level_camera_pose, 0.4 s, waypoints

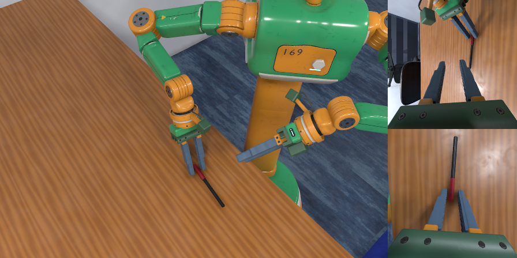R 26 879 579, 20 90 -37, -86 -2 -51, 23. L 133 743 519, -80 60 -7, 50 72 49, 30. Camera 894, 2 78 63, 100 -2 0
R506720395520590463414498449023 L533686380420560493550572549030

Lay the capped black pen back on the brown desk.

R507717395521591463414499449030 L533686379
